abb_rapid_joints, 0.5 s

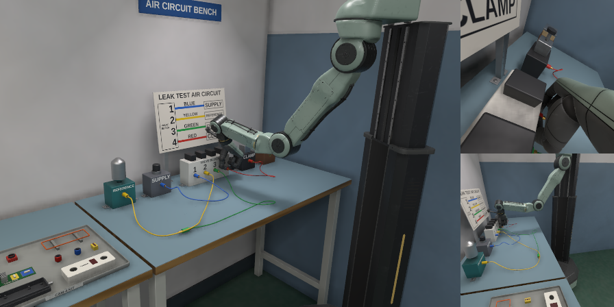R joints 48 28 72 -26 -101 102, 416 -492 859, 22 0 -97, -86 -46 -20, 0, tips 21 42 127, 25 68 130, 8 54 76, -14 52 67. Torso joints 702. Base. Camera 616 1113 1413, -13 -95 -28, -99 12 3
MoveAbsJ [47.7,28.4,72.4,-26.5,-101.3,101.5], vmax, fine, tool0;
g_MoveTo 0.0;
Set_thumb [20.8,42.2,127.2];
Set_index [24.6,67.5,130.2];
Set_middle [8.4,54.2,75.6];
Set_ring [-13.8,51.8,67.1];
Set_torso [702.5];
Set_base [0.0,0.0,0.0];

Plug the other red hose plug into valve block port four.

MoveAbsJ [47.2,31.3,68.0,-26.4,-99.7,102.4], vmax, fine, tool0;
g_MoveTo 0.3;
Set_thumb [26.9,70.1,110.2];
Set_index [31.6,40.4,110.2];
Set_middle [8.3,53.9,76.3];
Set_ring [-13.8,51.9,67.0];
Set_base [-0.2,0.0,0.0];
